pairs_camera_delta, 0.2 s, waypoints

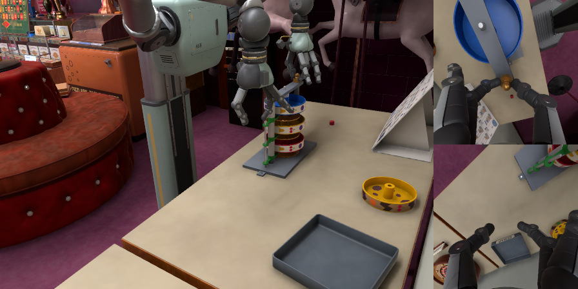R 101 -74 926, 5 90 43, 91 -22 35, 41, tips 0 -30 145, 23 102 129, 0 29 147, -23 98 133. L 280 -238 1211, 4 92 39, -48 -33 81, 16, tips 0 19 144, 23 -84 143, 0 -15 146, -23 -79 145. Base. Camera 1385, -6 -90 -43

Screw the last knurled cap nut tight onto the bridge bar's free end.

R: position x=+0 y=+0 z=+0 grip=+1 thumb thumb_x=+0 thumb_y=+0 thumb_z=-1 index index_x=+0 index_y=+0 index_z=+0 middle middle_x=+0 middle_y=+0 middle_z=+0 ring ring_x=+0 ring_y=+4 ring_z=-4 | L: position x=+0 y=+0 z=+0 rotation rx=+0.0 ry=+0.6 rz=+0.2 grip=-15 thumb thumb_x=+0 thumb_y=-18 thumb_z=-7 index index_x=+0 index_y=-3 index_z=-2 middle middle_x=+0 middle_y=+28 middle_z=-14 ring ring_x=+0 ring_y=+2 ring_z=+1 | base forward=+0 left=+0 turn_left=+0.0
